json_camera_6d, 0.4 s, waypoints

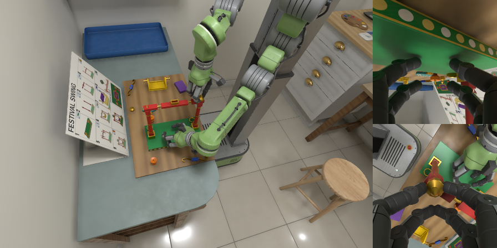R 43 -114 740, -8 54 84, -61 64 -47, 17, tips 18 -16 146, 18 17 146, -18 4 145, -18 -5 145. L -69 43 869, -58 -10 81, -70 57 -43, 37, tips 18 26 147, 18 -26 146, -18 -26 146, -18 26 146. Base. Camera 813, 8 -54 -84
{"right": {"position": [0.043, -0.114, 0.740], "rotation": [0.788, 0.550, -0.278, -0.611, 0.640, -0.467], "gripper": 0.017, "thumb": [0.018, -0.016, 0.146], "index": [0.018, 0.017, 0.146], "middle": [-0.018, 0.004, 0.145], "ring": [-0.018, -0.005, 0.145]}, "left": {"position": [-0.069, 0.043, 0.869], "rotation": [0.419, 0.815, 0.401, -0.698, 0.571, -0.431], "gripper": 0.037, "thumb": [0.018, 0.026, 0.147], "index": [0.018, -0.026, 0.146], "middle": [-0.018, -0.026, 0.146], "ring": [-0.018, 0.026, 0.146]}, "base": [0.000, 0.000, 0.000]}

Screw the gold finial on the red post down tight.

{"right": {"position": [0.044, -0.114, 0.741], "rotation": [0.740, 0.596, -0.312, -0.668, 0.598, -0.443], "gripper": 0.001, "thumb": [0.019, 0.009, 0.133], "index": [0.018, -0.020, 0.126], "middle": [-0.018, -0.030, 0.121], "ring": [-0.018, 0.027, 0.122]}, "left": {"position": [-0.068, 0.045, 0.875], "rotation": [0.418, 0.817, 0.398, -0.699, 0.569, -0.434], "gripper": 0.039, "thumb": [0.019, 0.026, 0.146], "index": [0.018, -0.029, 0.148], "middle": [-0.018, -0.025, 0.147], "ring": [-0.018, 0.025, 0.147]}, "base": [0.000, 0.000, 0.000]}
